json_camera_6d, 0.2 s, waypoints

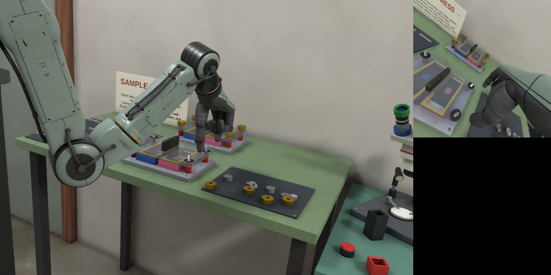R 8 9 1063, -8 94 32, 48 -24 84, 53, tips 20 9 149, 20 109 150, 8 52 89, -13 48 80. Camera 431, 8 -95 -31
{"arm": {"position": [0.008, 0.009, 1.063], "rotation": [-0.875, -0.224, 0.429, 0.476, -0.245, 0.844], "gripper": 0.053, "thumb": [0.020, 0.009, 0.149], "index": [0.020, 0.109, 0.150], "middle": [0.008, 0.052, 0.089], "ring": [-0.013, 0.048, 0.080]}}

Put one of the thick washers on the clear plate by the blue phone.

{"arm": {"position": [0.042, 0.037, 1.050], "rotation": [-0.872, -0.219, 0.437, 0.483, -0.245, 0.841], "gripper": 0.041, "thumb": [0.021, 0.020, 0.134], "index": [0.020, 0.103, 0.150], "middle": [0.008, 0.052, 0.089], "ring": [-0.013, 0.049, 0.079]}}
